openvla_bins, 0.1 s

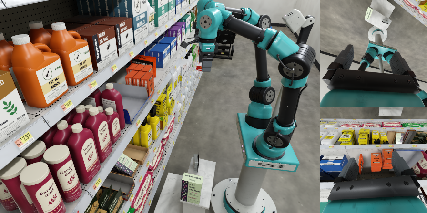R 232 -423 1358, -15 81 56, -12 55 -83, 85. L 200 -191 981, 1 84 55, 4 -55 84, 94. Camera 1212, -1 -84 -54

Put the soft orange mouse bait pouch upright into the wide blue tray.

115 129 143 131 127 139 231 128 128 128 128 128 128 255
